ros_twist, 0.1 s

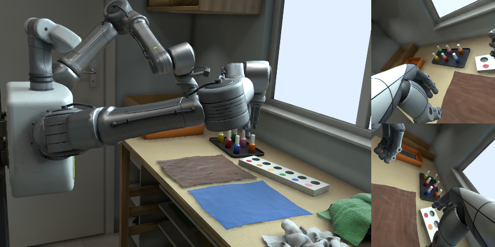R 693 -104 171, 0 0 -100, 55 83 0, 98, tips 9 -7 133, 24 106 137, 7 110 135, -12 111 131. L 552 45 195, -4 -5 -100, -63 -78 7, 29, tips 15 -28 134, 25 -73 135, 7 -73 135, -11 -74 132. Base. Camera -31 -1192 517, 40 88 -25, 91 -40 5

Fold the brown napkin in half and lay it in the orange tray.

right_twist: {linear: {x: -0.042, y: 0.004, z: -0.009}, angular: {x: 0.01, y: 0.00, z: -0.41}}
right_gripper: {position: 0.095}
right_thumb: {thumb_x: 0.002, thumb_y: -0.033, thumb_z: -0.016}
right_index: {index_x: 0.009, index_y: 0.020, index_z: -0.014}
right_middle: {middle_x: 0.000, middle_y: -0.014, middle_z: -0.010}
right_ring: {ring_x: 0.000, ring_y: 0.036, ring_z: 0.000}
left_twist: {linear: {x: 0.012, y: 0.026, z: -0.007}, angular: {x: 0.10, y: -0.11, z: -0.36}}
left_gripper: {position: 0.034}
left_thumb: {thumb_x: -0.011, thumb_y: 0.029, thumb_z: 0.000}
left_index: {index_x: 0.000, index_y: -0.027, index_z: 0.000}
left_middle: {middle_x: 0.000, middle_y: -0.021, middle_z: 0.000}
left_ring: {ring_x: 0.000, ring_y: -0.021, ring_z: 0.000}
cmd_vel: {linear: {x: 0.000, y: 0.000}, angular: {z: 0.00}}
